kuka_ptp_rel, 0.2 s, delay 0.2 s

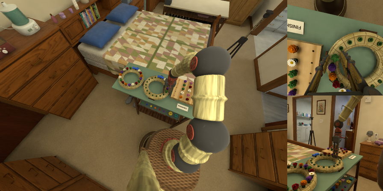R joints -11 23 32 95 0 30 6, 561 108 863, 0 0 -100, -10 100 0, 42. Torso joints 246. Base. Camera 40 210 1717, 43 12 -90, 26 -97 0

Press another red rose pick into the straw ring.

PTP_REL {A1 0.26, A2 -1.69, A3 -0.69, A4 0.72, A5 0.00, A6 1.67, A7 -0.25}
